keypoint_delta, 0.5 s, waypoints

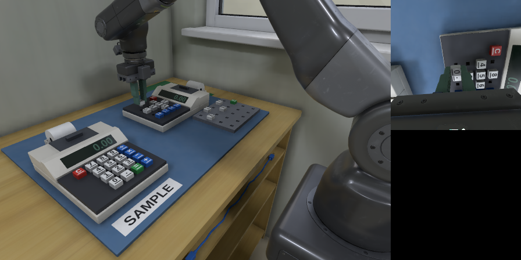R -176 295 703, 0 100 0, 59 0 81, 19. Base. Camera 377, 1 50 86, 100 -1 0

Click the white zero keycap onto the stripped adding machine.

R500517500510501515488501485 B500500500
